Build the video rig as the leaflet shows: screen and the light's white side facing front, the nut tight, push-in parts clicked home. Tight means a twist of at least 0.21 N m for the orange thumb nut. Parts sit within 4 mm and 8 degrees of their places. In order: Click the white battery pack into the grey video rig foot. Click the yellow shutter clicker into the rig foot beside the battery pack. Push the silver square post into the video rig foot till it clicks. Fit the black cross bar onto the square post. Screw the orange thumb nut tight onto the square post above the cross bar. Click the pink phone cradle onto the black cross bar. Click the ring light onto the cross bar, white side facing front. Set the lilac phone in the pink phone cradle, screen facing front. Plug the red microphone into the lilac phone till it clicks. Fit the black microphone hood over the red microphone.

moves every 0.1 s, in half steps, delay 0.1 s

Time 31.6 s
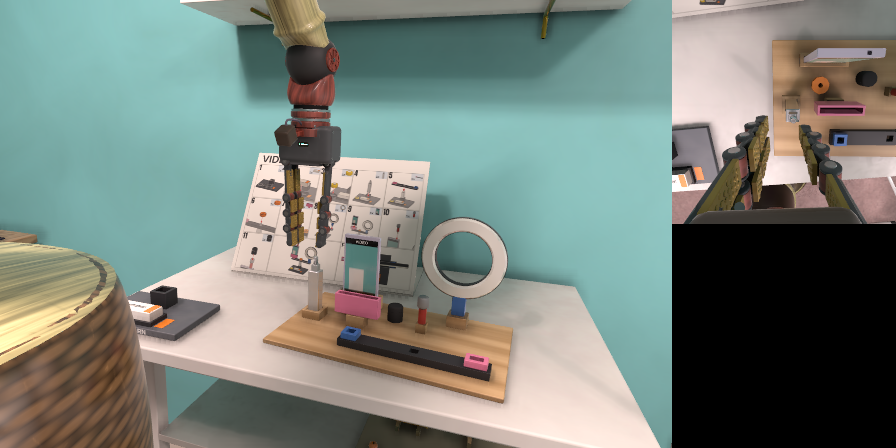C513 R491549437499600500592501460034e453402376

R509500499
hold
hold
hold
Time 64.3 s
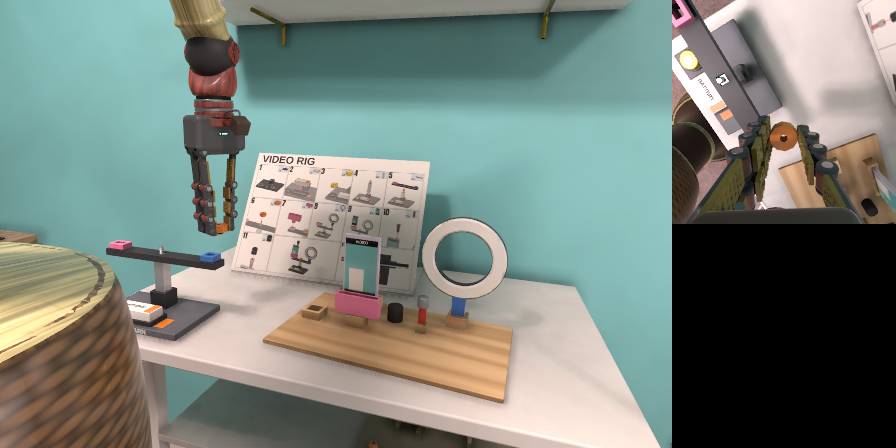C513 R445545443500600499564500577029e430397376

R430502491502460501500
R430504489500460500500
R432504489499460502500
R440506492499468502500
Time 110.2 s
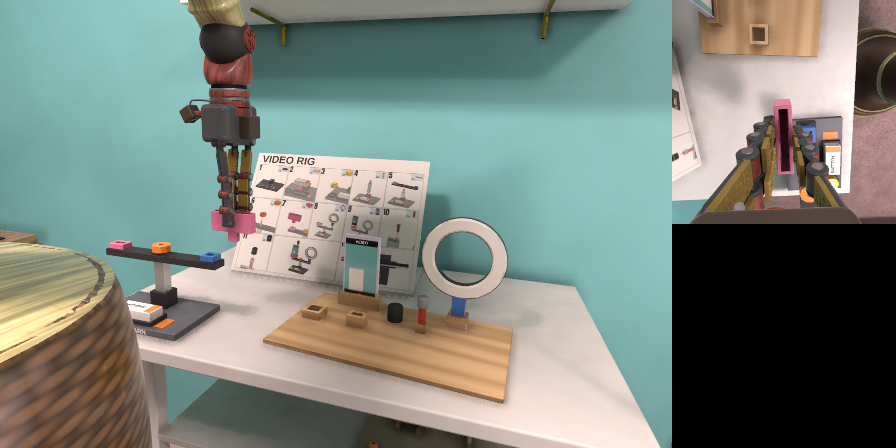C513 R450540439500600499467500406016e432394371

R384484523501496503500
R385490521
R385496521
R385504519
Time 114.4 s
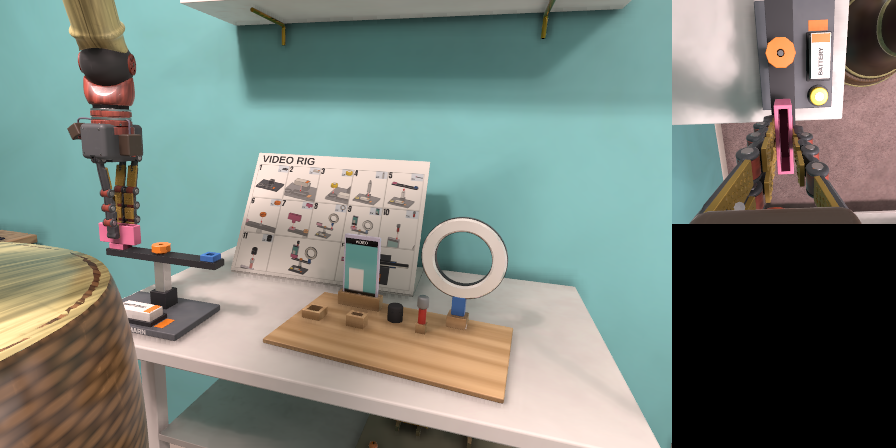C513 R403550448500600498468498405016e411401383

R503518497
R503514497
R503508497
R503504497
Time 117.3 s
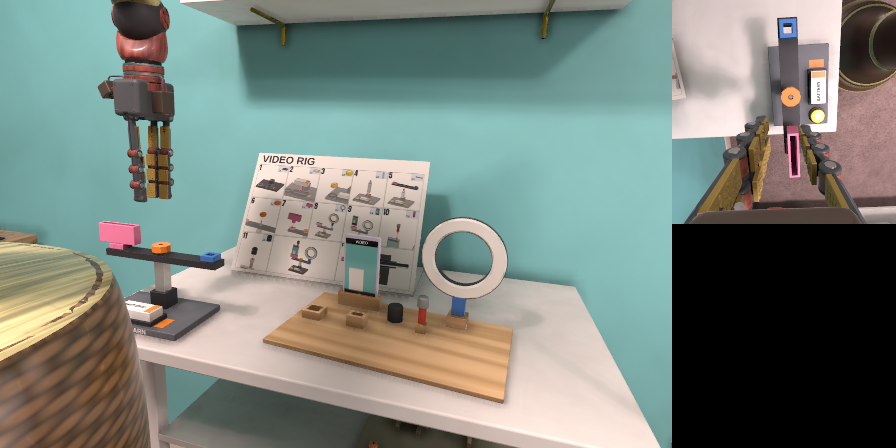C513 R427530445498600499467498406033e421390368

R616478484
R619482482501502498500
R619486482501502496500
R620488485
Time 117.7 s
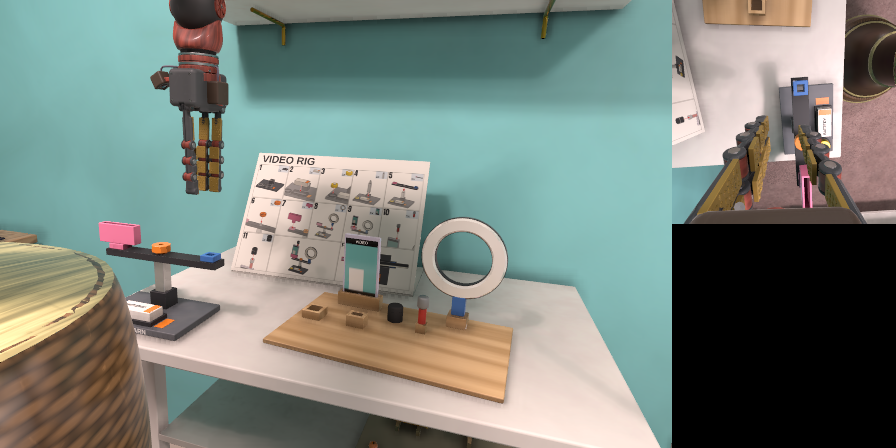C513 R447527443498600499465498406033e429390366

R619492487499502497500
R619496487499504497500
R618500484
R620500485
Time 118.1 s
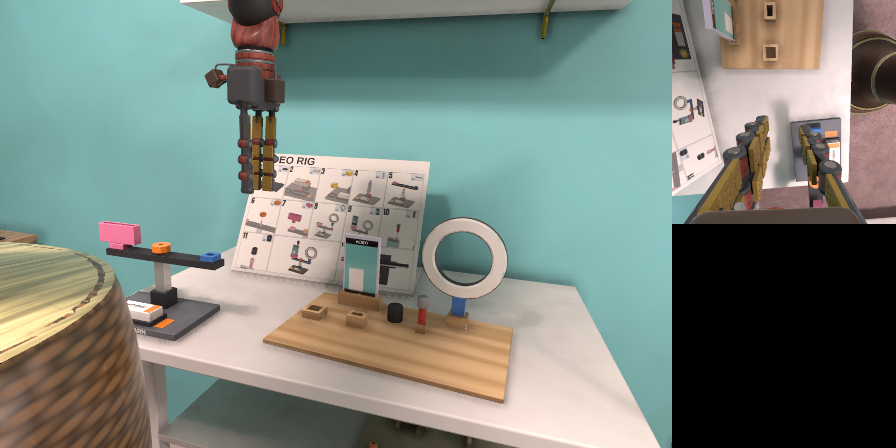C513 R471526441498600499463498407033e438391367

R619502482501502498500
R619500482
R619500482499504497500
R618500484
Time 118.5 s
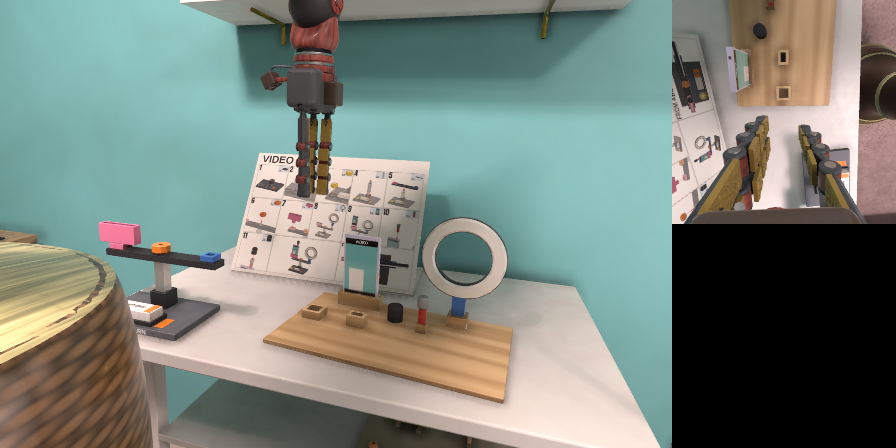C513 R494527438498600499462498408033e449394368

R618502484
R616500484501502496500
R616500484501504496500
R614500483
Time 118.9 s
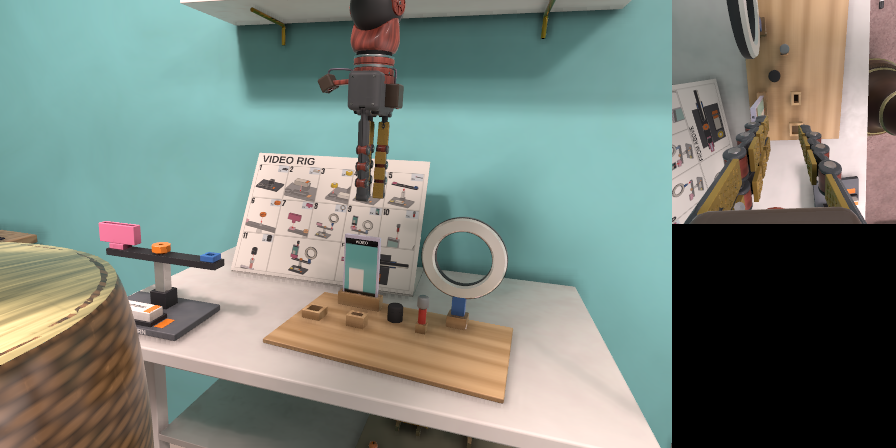C513 R521527435499600499460499409033e461399370

R615502481
R614500483
R610500484
R599502485
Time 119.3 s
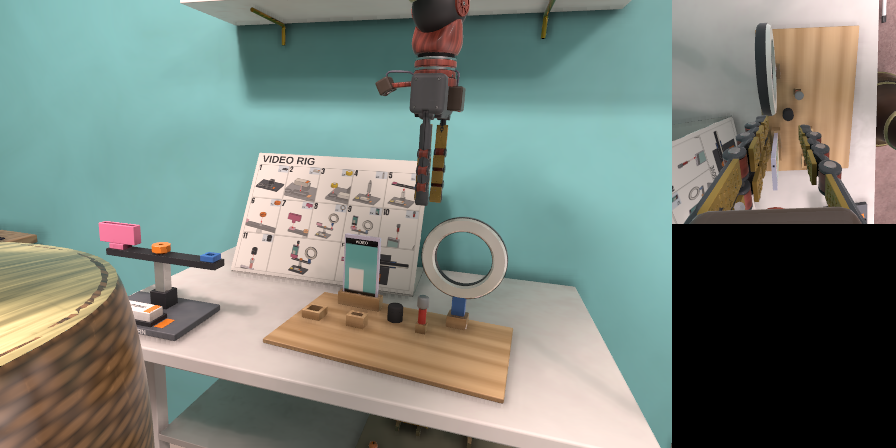C513 R544528433499600499460499409033e474407372

R579504487501502498500
R553504491
R525500495
hold
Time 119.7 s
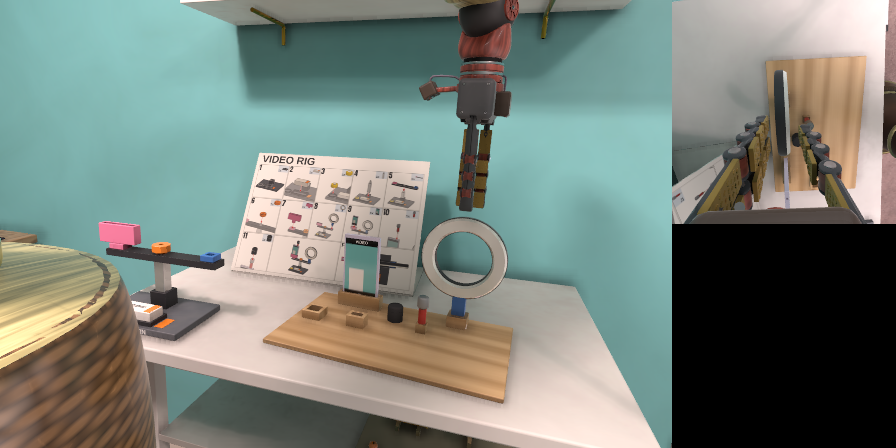C513 R554529431499600499459499409033e481412372

hold
hold
hold
R496498499
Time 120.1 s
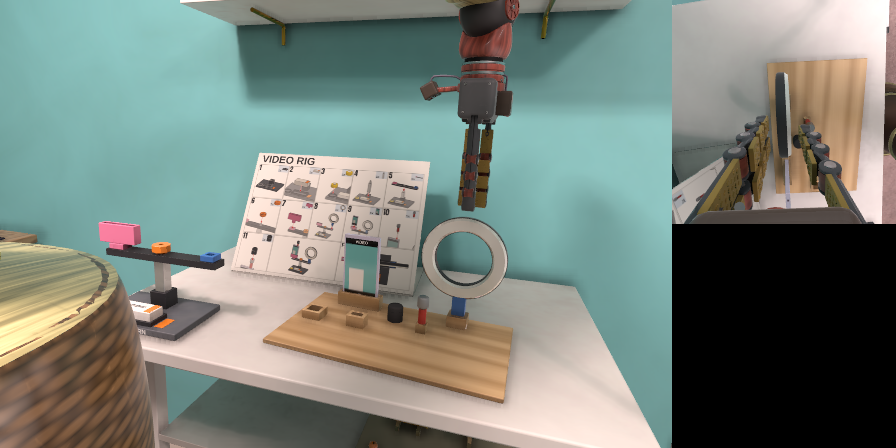C513 R554529431499600499459499409033e481412372

R494498500
R494498500
hold
hold
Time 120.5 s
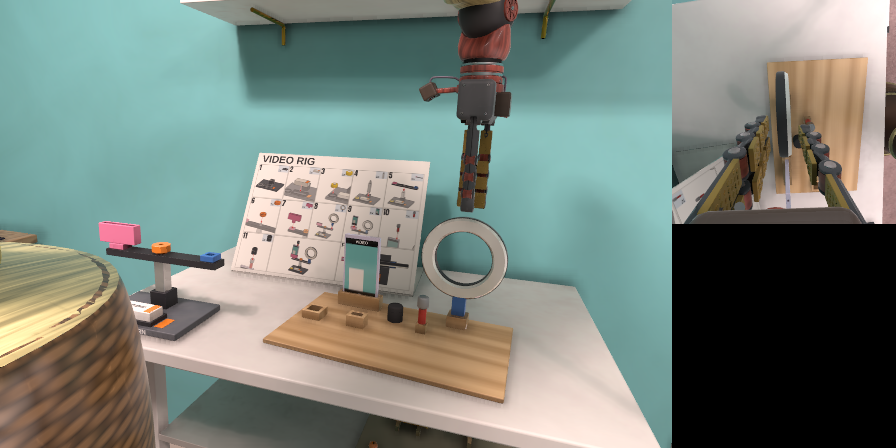C513 R553530432499600499459499409033e481412372

R492478500
R490462499
R499462497
R511484493
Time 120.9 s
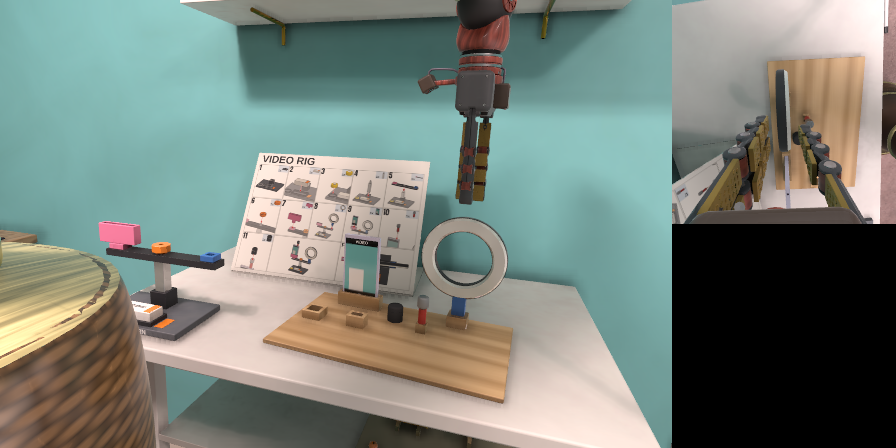C513 R553524431500600500459499409033e479410371

R514514494
R508532496
R501526498
hold
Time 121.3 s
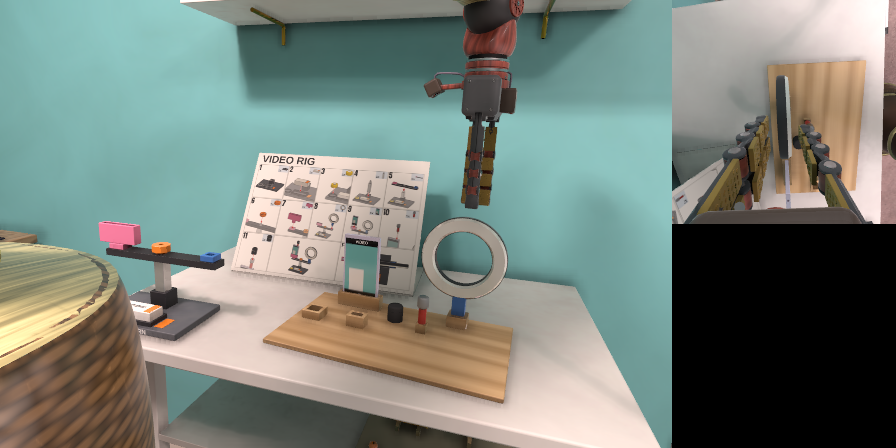C513 R555530431499600499459499409033e482413372

hold
hold
hold
R491524501
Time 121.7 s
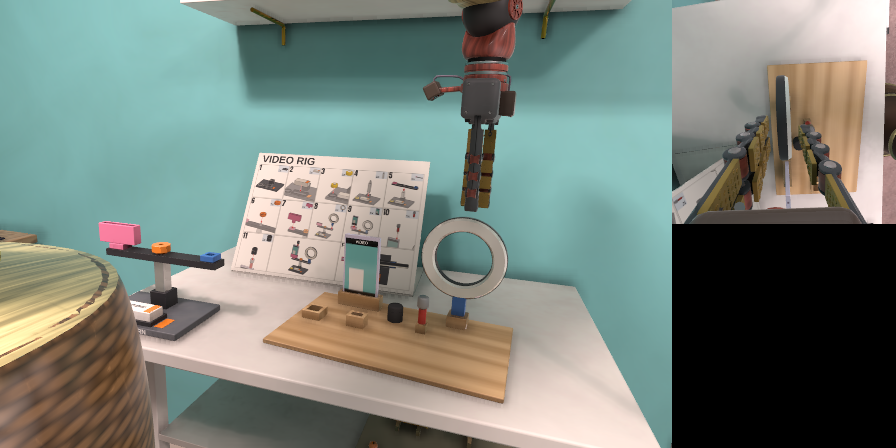C513 R555529431499600499459499409033e482413372

R484546503500498500500
R483556501
R494540500
R497522497
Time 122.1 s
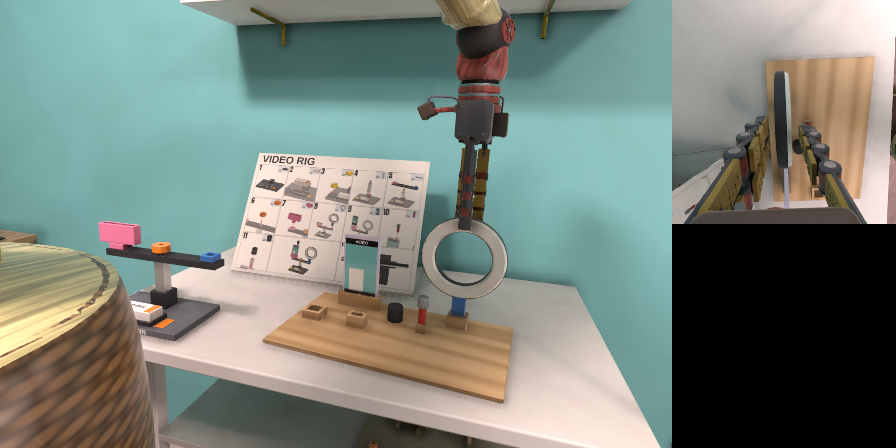C513 R553540432499600499460499409033e483416374

R497506497
hold
R496496499501500498474
hold
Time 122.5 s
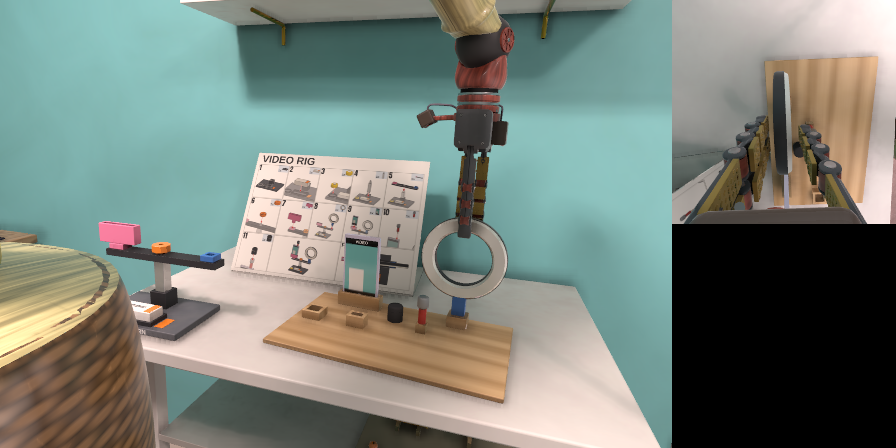C513 R553540431500600499460499409034e483416374

hold
hold
hold
hold
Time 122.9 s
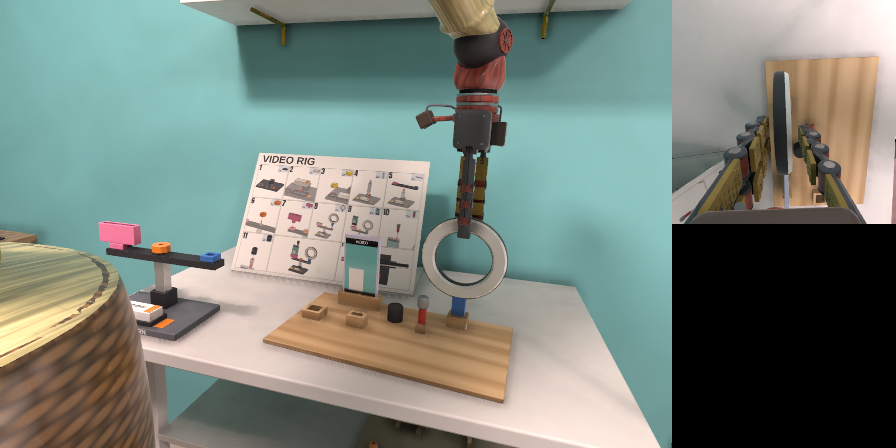C513 R553540431500600499460499409023e483416374

hold
hold
hold
hold
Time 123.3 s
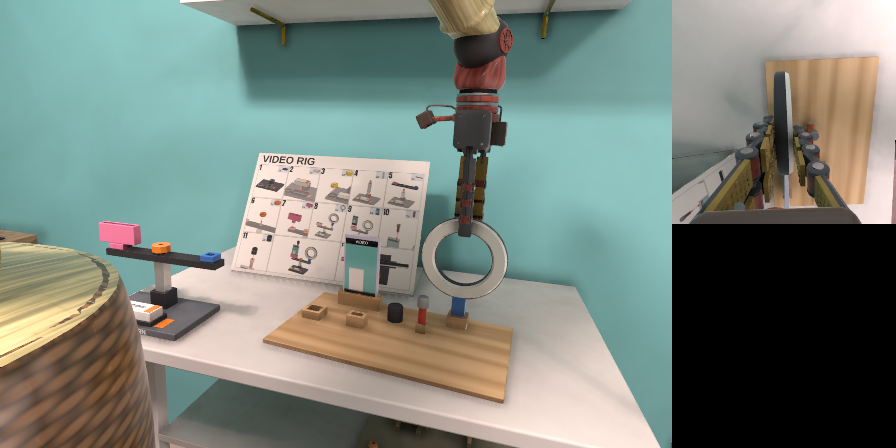C513 R553540431500600499460499409017e483416374

R496492499
R496480499
R496462499
R490444499
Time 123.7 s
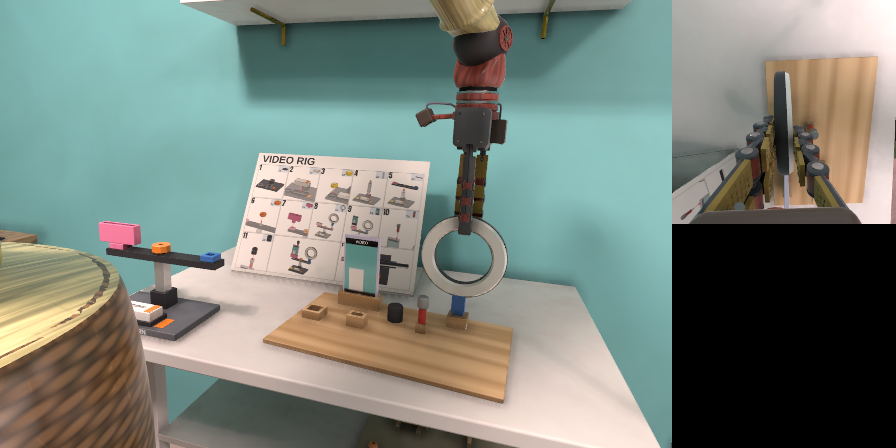C513 R553538431500600499460500409017e482415374

R478432497
R450430499
R423434499
R401444501
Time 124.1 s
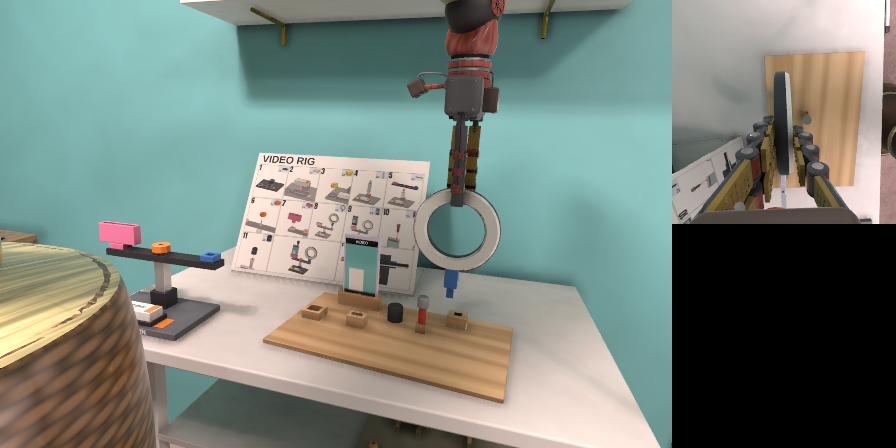C513 R542524431501600500460500409017e474406370

R391454502
R387464500
R387470500
R387474500499498504500
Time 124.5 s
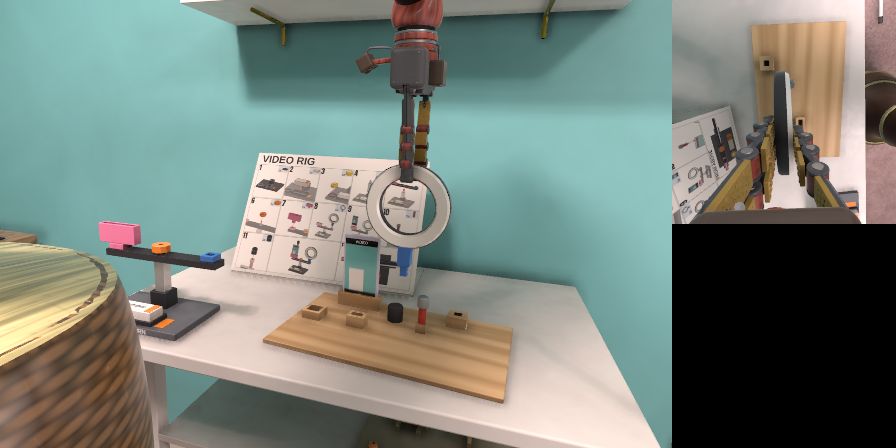C513 R520517431501600500460500408017e459396365

R385476500499496504500
R384478502499496502500
R382482501500496500500
R382486501501494503500
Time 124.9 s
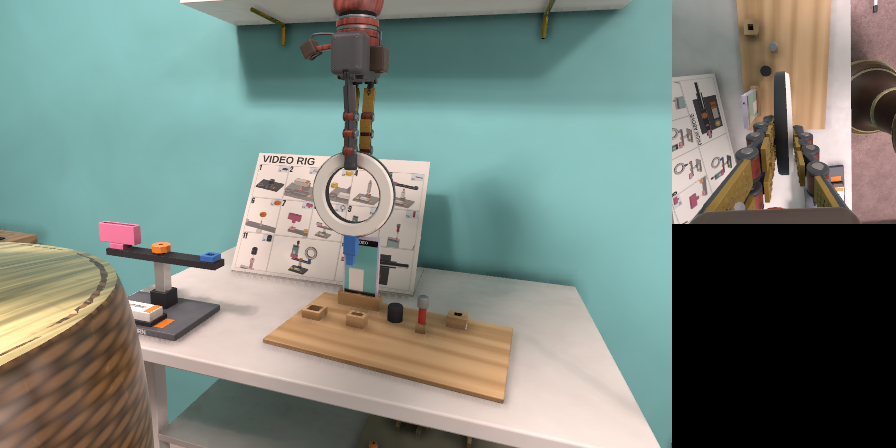C513 R497514431501600499462500407017e446389360

R382488501501494503500
R384486502
R382486501499496502500
R382484501499496502500
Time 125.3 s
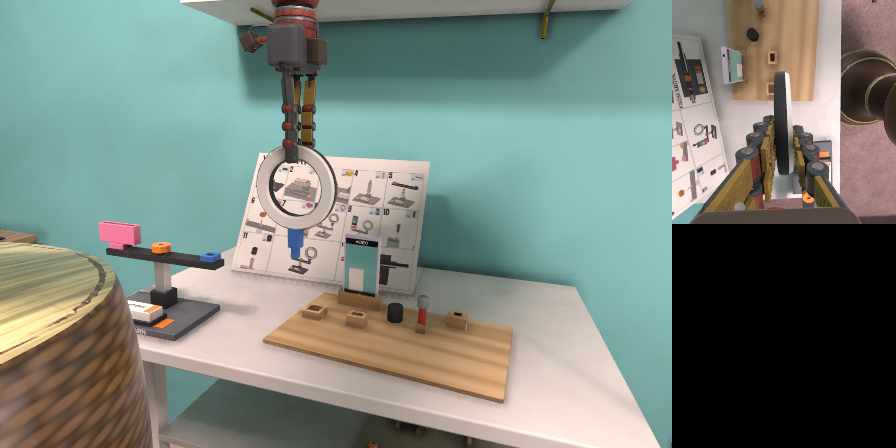C513 R477512432501600500465500406017e435385354

R384484502499494502500
R391484502
R399488502501496503500
R420494500
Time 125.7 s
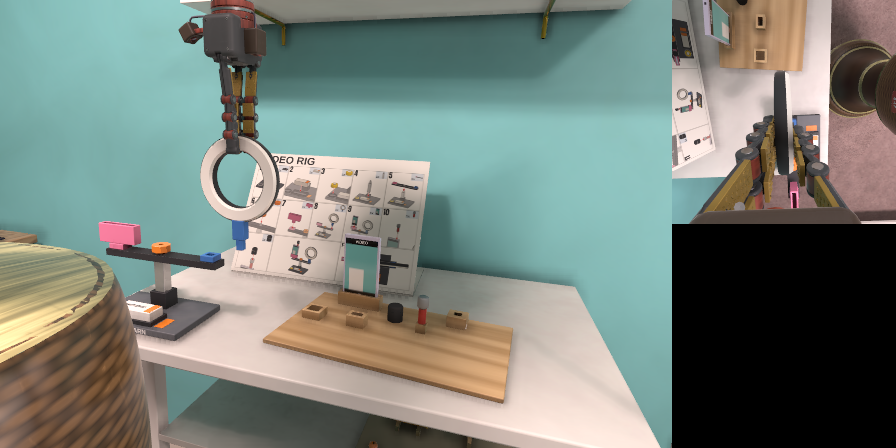C513 R453509432501600500468501405017e427382349

R446498500
R473502500
hold
R501500498
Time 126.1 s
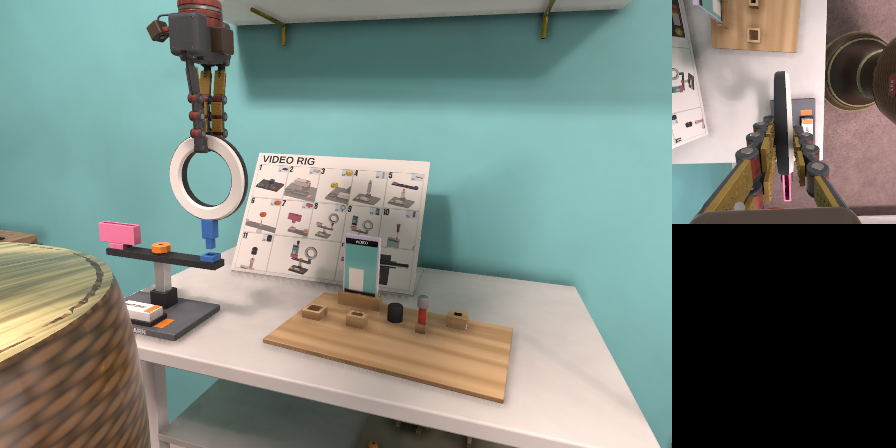C513 R447510432501600500468500405017e425382348

R503498497
hold
hold
R501496498
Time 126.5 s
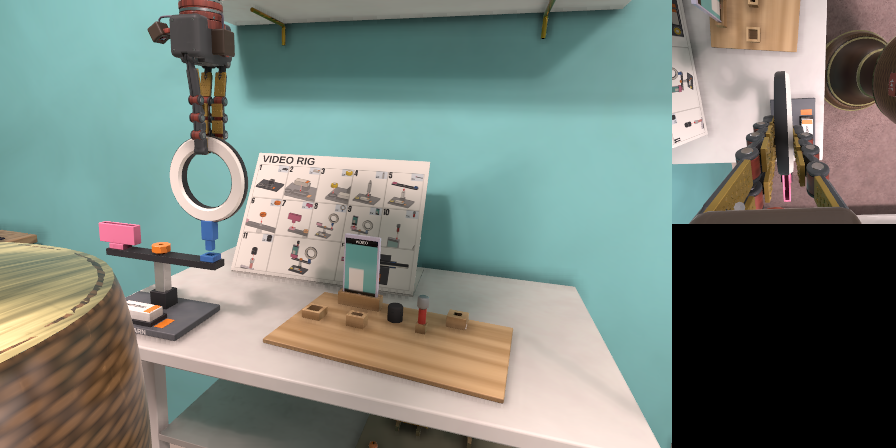C513 R447510432500600500468500405017e425382348

hold
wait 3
R504496495
R506496495
hold
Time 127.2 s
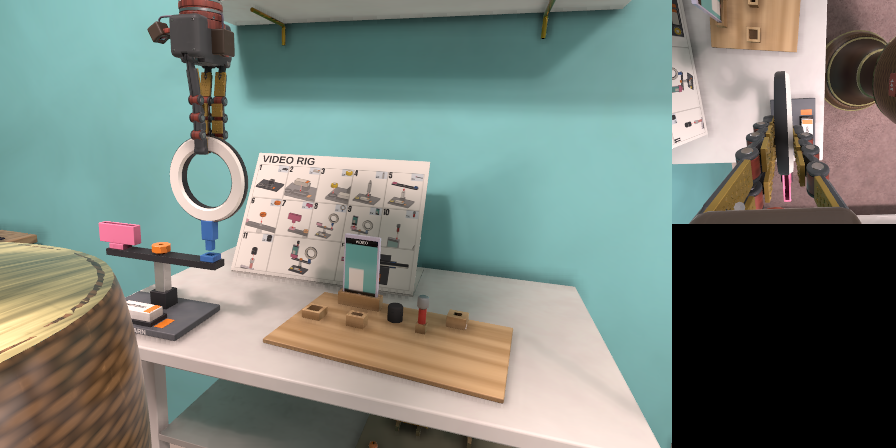C513 R448510432500600500468500405017e425382348

hold
hold
R501496498
R500498500497500501500
R499498502
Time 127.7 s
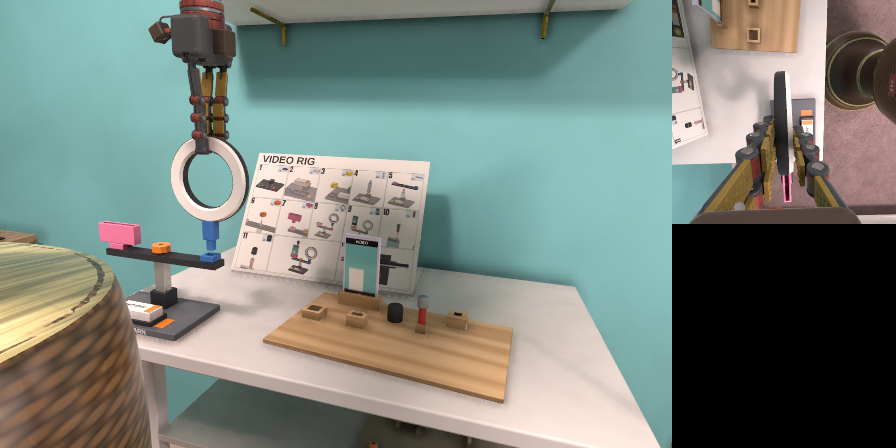C513 R448510432500600500468500405017e425382348

R499500502497502503500
R497500501
R499502497
R501504498
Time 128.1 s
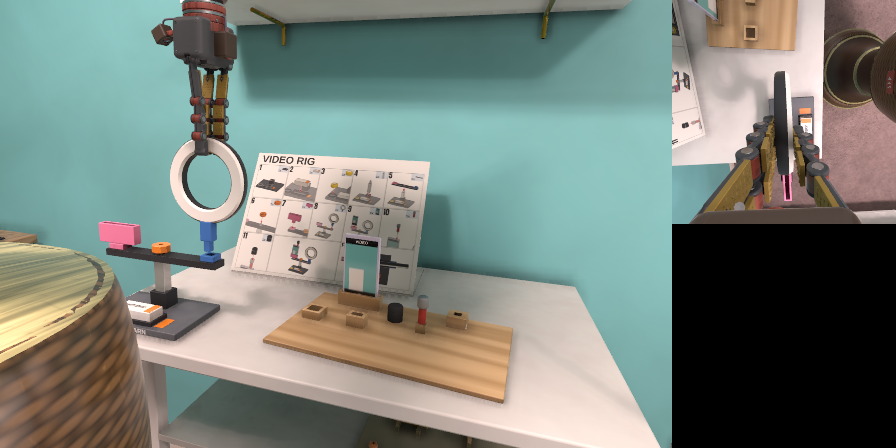C513 R447511433499600498467498405017e426383350

R501504496
R501502496
R501500496
R501502496
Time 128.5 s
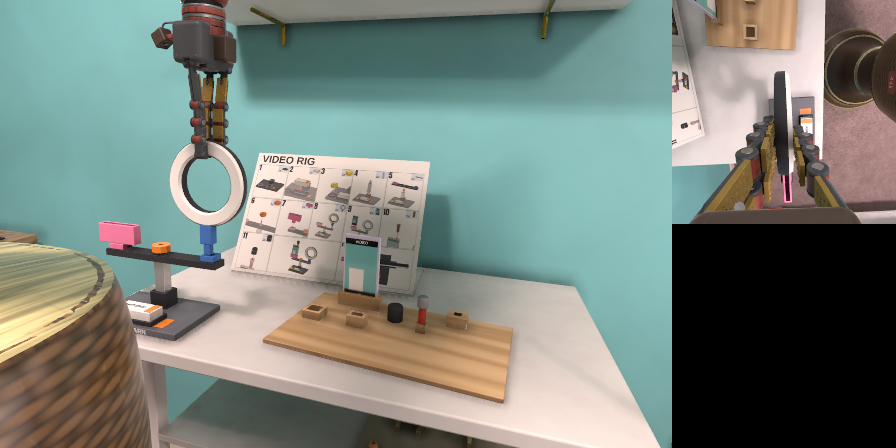C513 R447513433499600498467498405017e426383351

R501506496
R501510498
R501514498
R501518496
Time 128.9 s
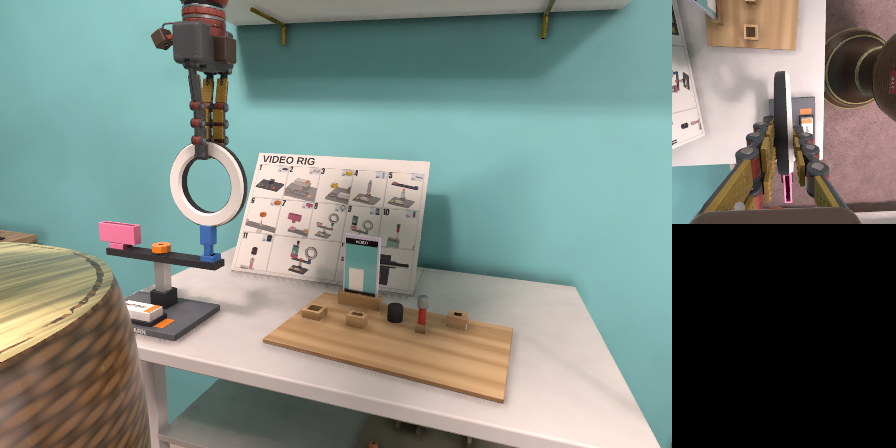C513 R447513433499600498467498405017e426383352

R501522496
R500526494
R500530494
R500534494
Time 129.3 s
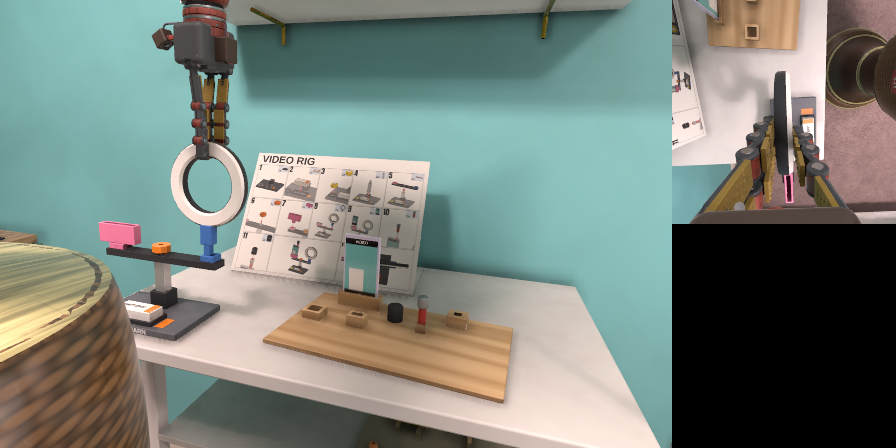C513 R448513434499600499468499405017e426383352

R498540493
R501498498500500500500
hold
hold
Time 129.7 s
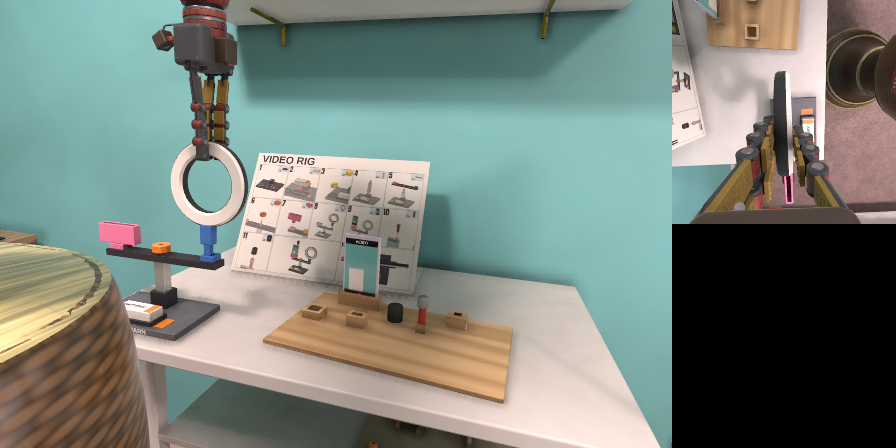C513 R448513434499600499468498405017e426384352

hold
hold
hold
hold
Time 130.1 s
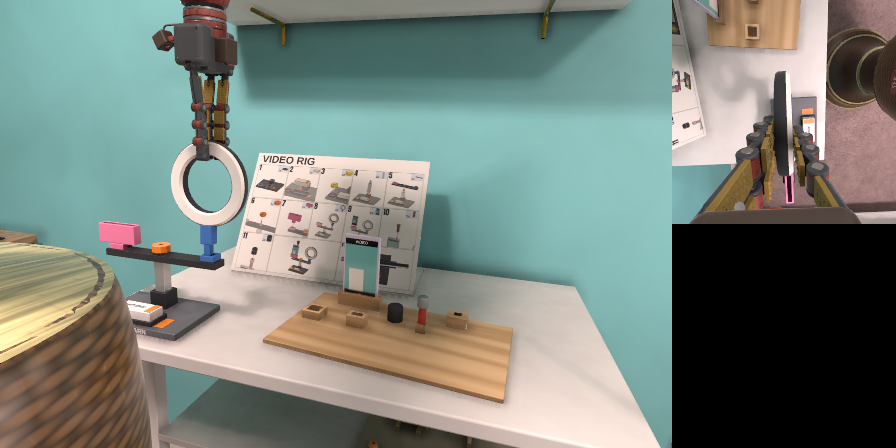C513 R448513434499600499468499405017e426383351

R503500499
R503504499
R501508498
R501512498
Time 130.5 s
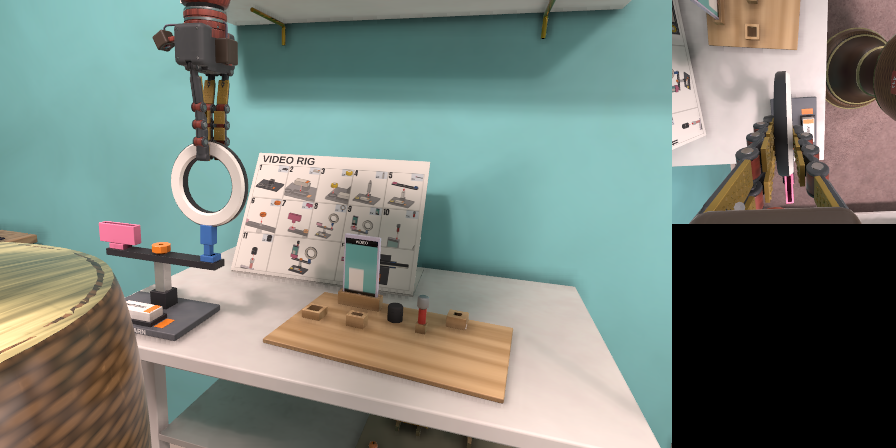C513 R448513434499600499468498405017e426383352

R501516498
R501520498
R501524496
R501528496
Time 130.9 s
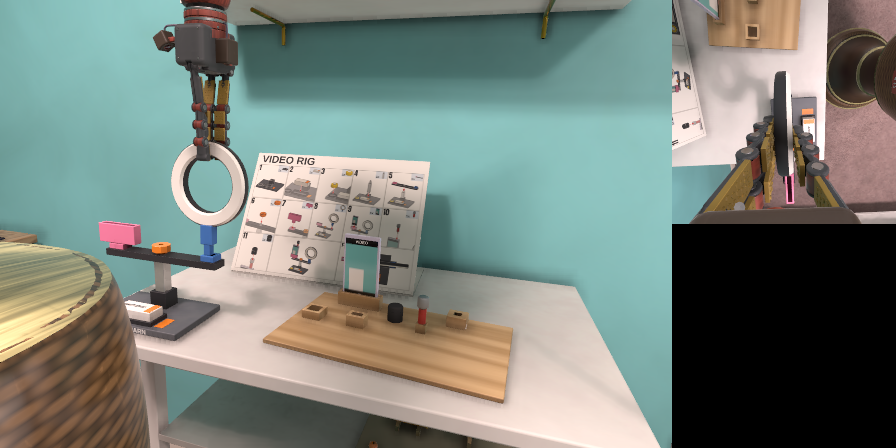C513 R448513434499600498468498405017e427384353

R500532494
R500538494
R498542493
R498544493
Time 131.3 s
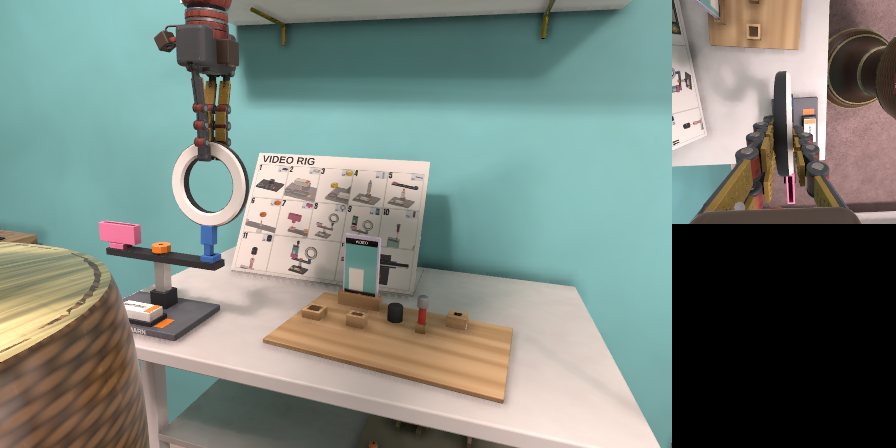C513 R448514434499600499468499405017e427384354

R498542493
R499534491
R499528491
R499522491
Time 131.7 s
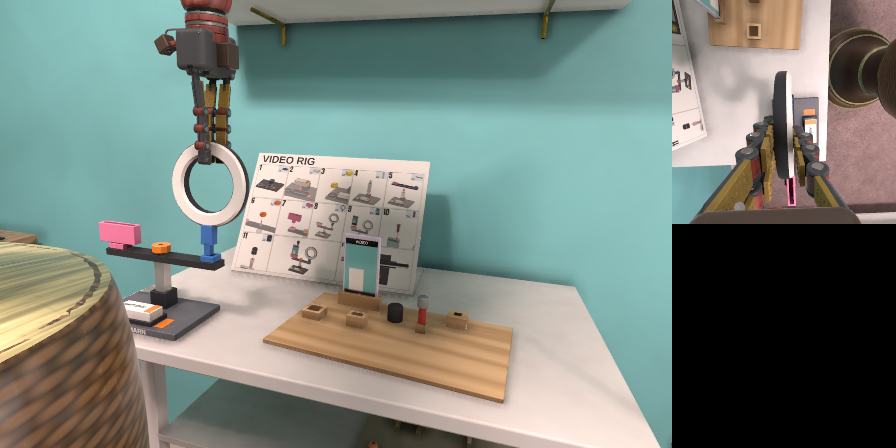C513 R448515435499600499468499405017e427384354

R498516493
R498510493
R498508493
hold
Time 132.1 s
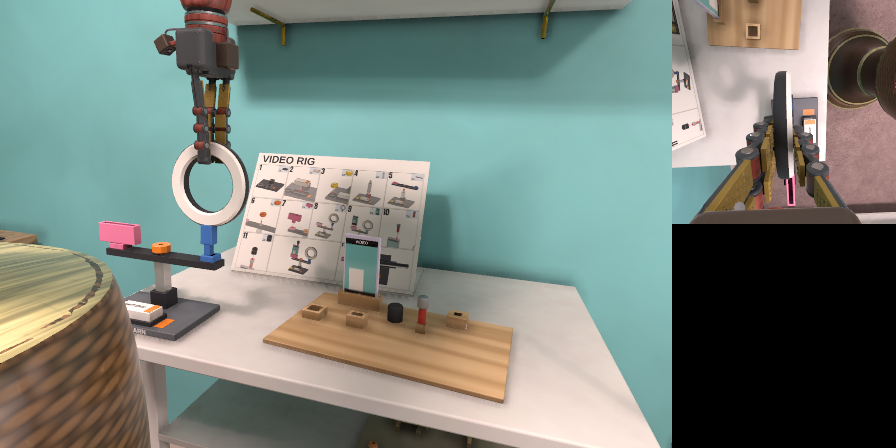C513 R448515434499600498468498405017e427384353

hold
hold
hold
R499514496
R499518496
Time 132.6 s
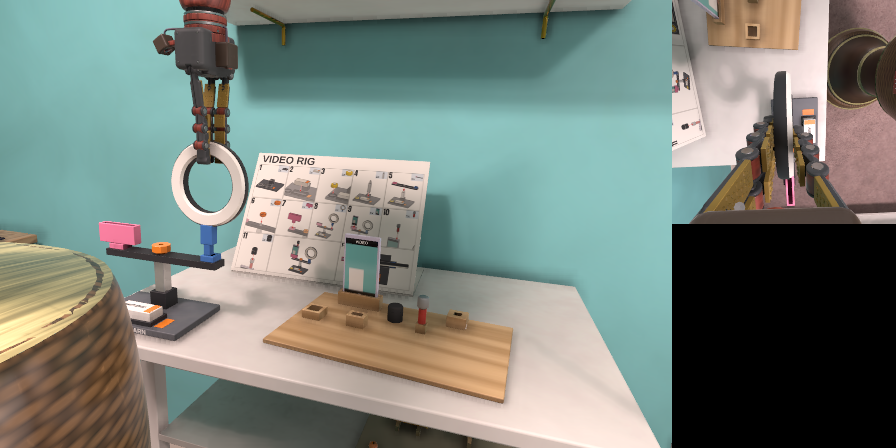C513 R448515434499600499468498405017e427384353

R499522496
R499528496
R499532496
R499536496
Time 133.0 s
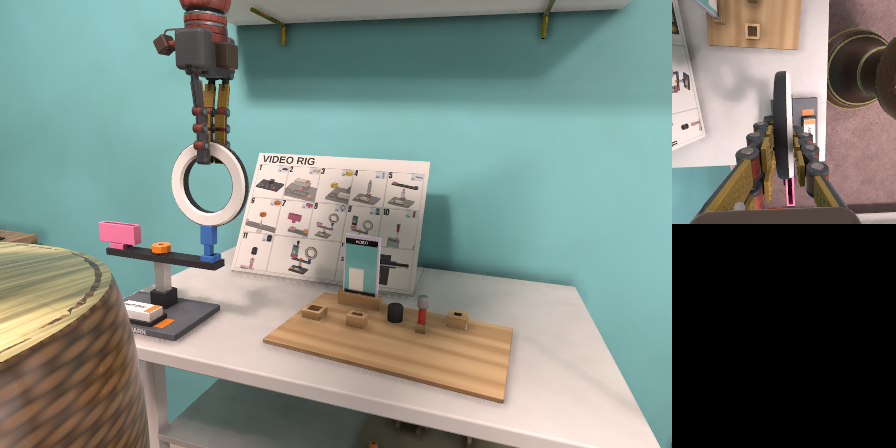C513 R448515434499600498468498405017e427384354

R500540494
R500544494
R498544493
R498536493
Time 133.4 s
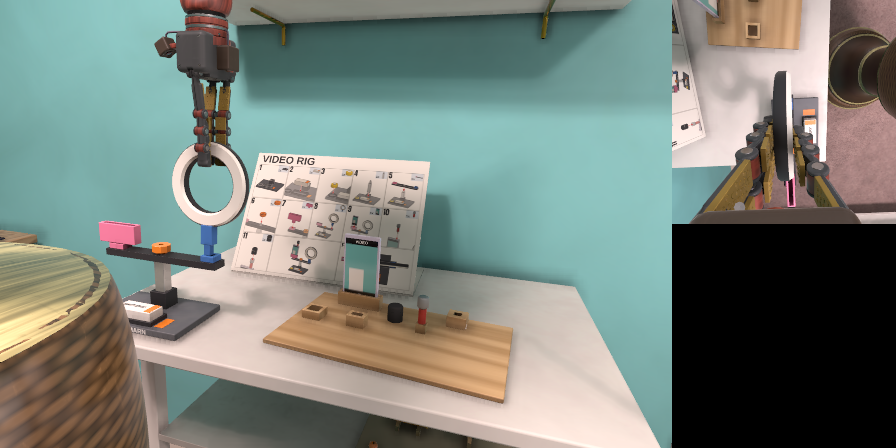C513 R448517435499600499468498405017e427385355

R499522491
R498506493
R499496491
R499488491
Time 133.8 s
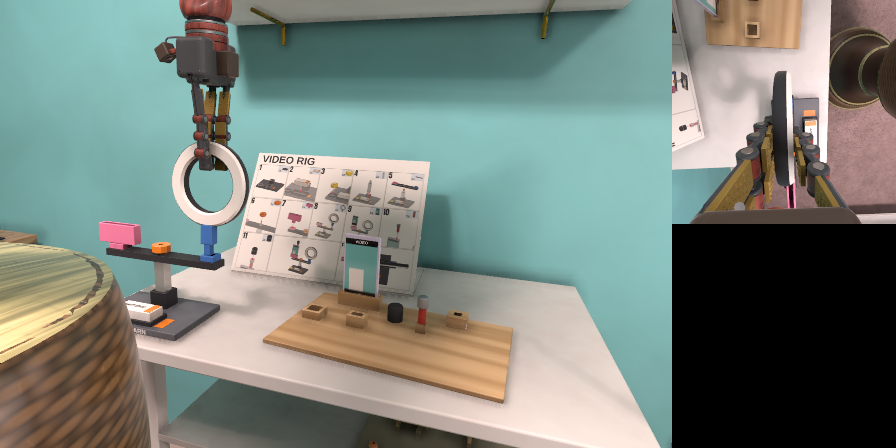C513 R448517434499600499468498405016e427385354

R500486494
hold
hold
hold
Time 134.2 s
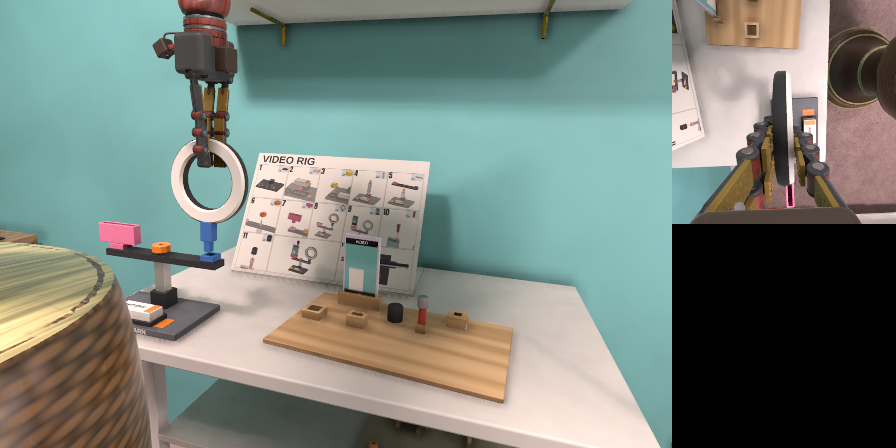C513 R448516434499600499468499405016e427384353

R501496496501500498500
R500496492503500497500
R500496492503498497500
R500496492503498497500
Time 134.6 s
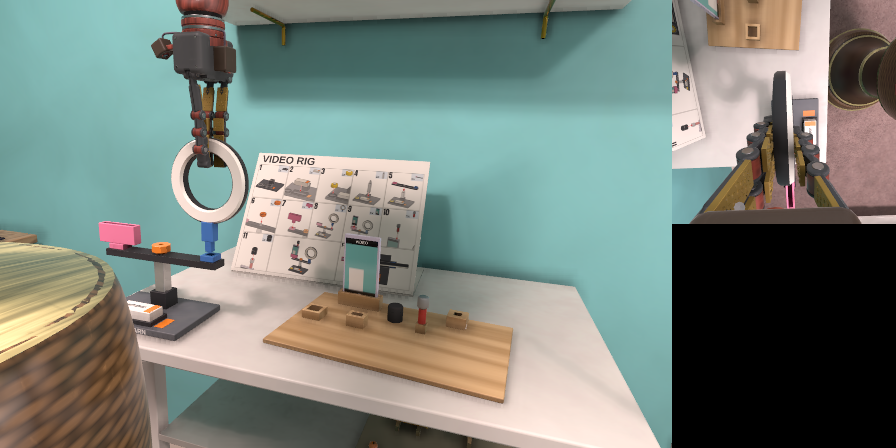C513 R447516433501600500468501405016e426384352

hold
R501498496
hold
hold
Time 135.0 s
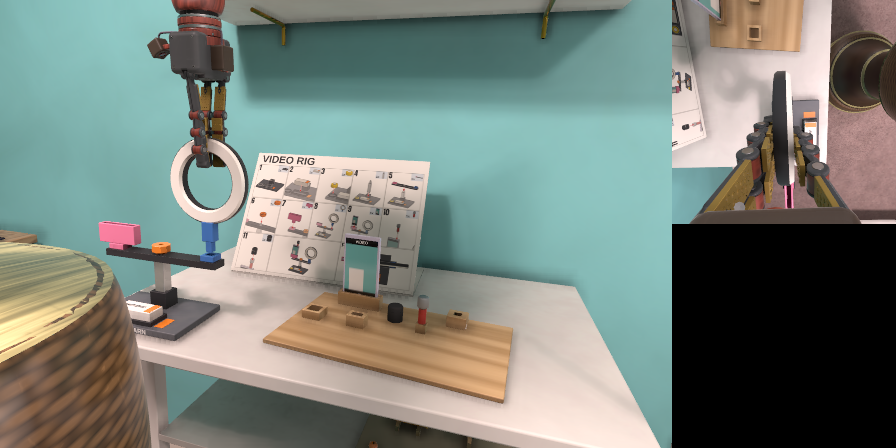C513 R447516433502600501468501405016e426384351

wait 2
R501498498
R501500498
R501502498
hold
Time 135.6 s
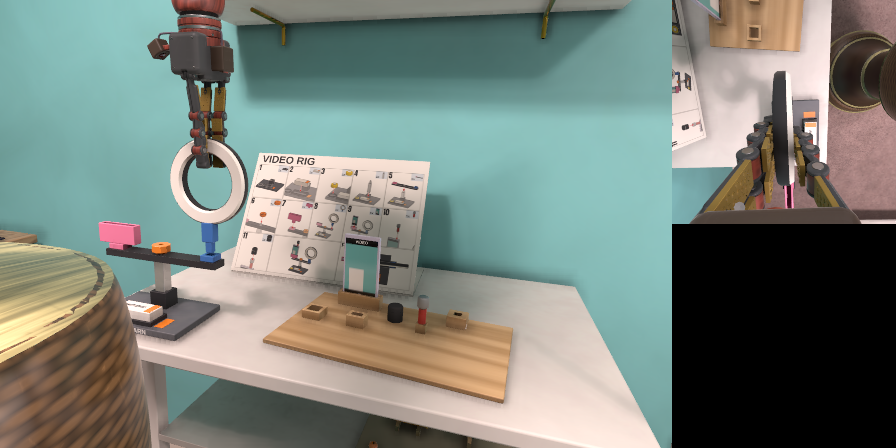C513 R447517433502600501468501405016e426384352

R501500496
R501502496502500501500
R501504496
R501504498
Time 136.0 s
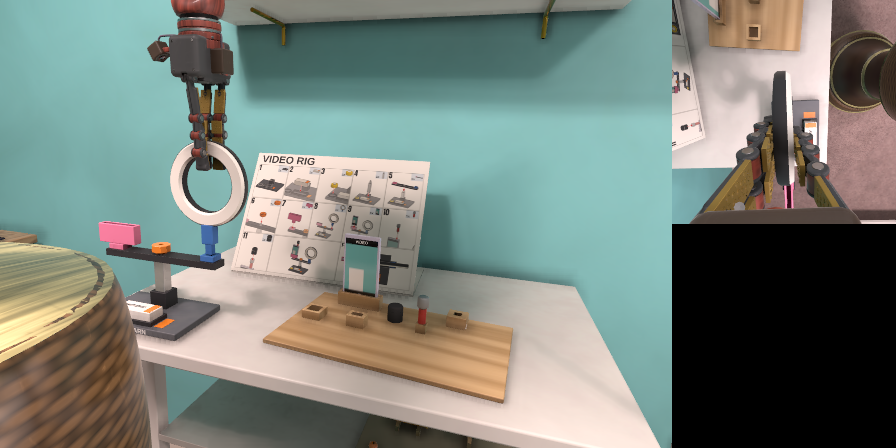C513 R447518433501600501468502405016e426384352

R501504498
R501506498
R501508496
R501510496
